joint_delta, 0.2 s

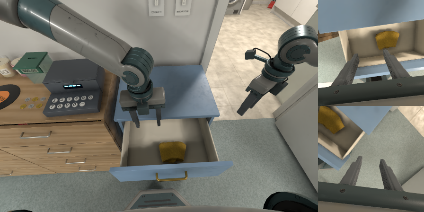R joints 97 71 -97 131 -88 89 -151, 439 -359 929, 0 0 -100, 53 -85 0, 48. L joints 111 16 -115 130 93 -60 110, 410 18 905, 1 -5 -100, 1 -100 5, 68. Torso joints 663. Base. Head -3 53. Camera 129 -7 1380, 60 -3 -80, -6 -100 0

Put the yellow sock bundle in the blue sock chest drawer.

L534595489513547464398500 B500500500 E501500
